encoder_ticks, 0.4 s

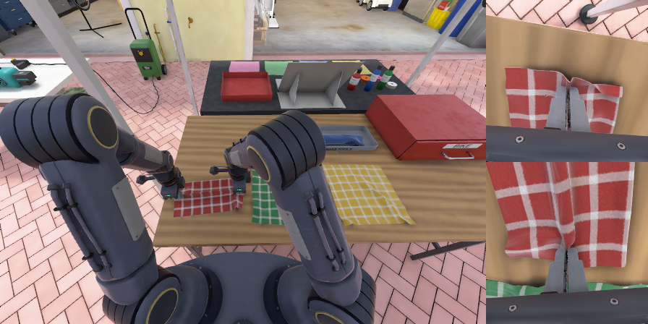R joints -53 55 -30 100 11 40 -72, 419 16 34, 1 -1 -100, 100 9 1, 2. L joints -21 33 -36 118 -2 30 87, 397 262 34, 2 0 -100, 100 9 2, 2. Torso joints 465. Base. Head 0 52. Camera 48 1 693, 62 0 -78, 0 -100 0
1447,2673,1704,3188,2169,2506,1230,2,1812,2421,1639,3388,2023,2386,3035,2,465,0,0,2048,2047,2635

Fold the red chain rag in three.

1441,2638,1690,3144,2148,2582,1238,0,1770,2379,1615,3344,2006,2478,3053,0,465,0,0,2048,2047,2634
